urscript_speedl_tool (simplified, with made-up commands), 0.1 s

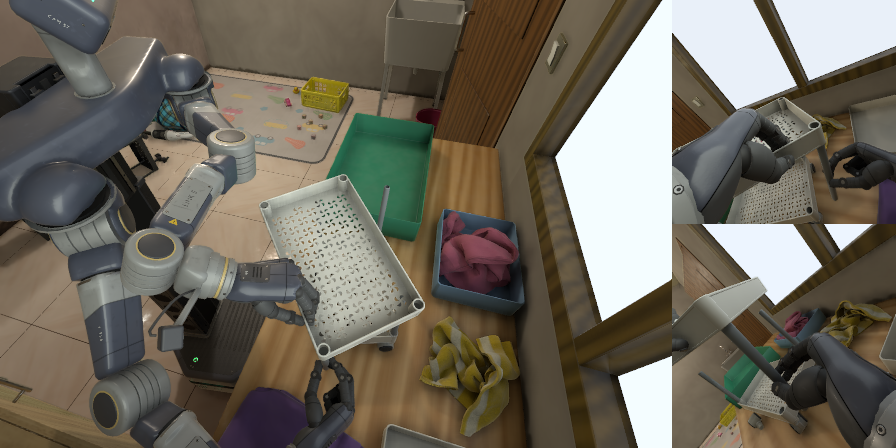R -13 619 170, -13 12 98, 98 -10 14, 8, tips 17 35 124, 22 59 126, 6 56 124, -10 43 56, -22 42 50. L -48 484 207, 41 91 -11, -90 39 -19, 0, tips 16 -40 123, 22 -54 125, 6 -50 123, -10 -43 56, -22 -42 51. Base. Camera 788, 1 76 64, 100 -1 0

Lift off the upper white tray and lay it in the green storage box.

right: speedl(in_tool([0.000, 0.000, 0.000, 0.42, 0.10, -0.11]), a=5)
right: rq_move(255)
right: set_thumb([0.000, 0.000, 0.000])
right: set_index([0.000, 0.000, 0.000])
right: set_middle([0.000, 0.000, 0.000])
right: set_ring([0.000, 0.000, 0.000])
right: set_little([0.000, 0.000, 0.000])
left: speedl(in_tool([0.000, 0.000, 0.000, 0.00, 0.00, 0.00]), a=5)
left: rq_move(254)
left: set_thumb([0.000, 0.000, 0.000])
left: set_index([0.000, 0.000, 0.000])
left: set_middle([0.000, 0.000, 0.000])
left: set_ring([0.000, 0.000, 0.000])
left: set_little([0.000, 0.000, 0.000])
set_base([0.000, 0.000, 0.00])
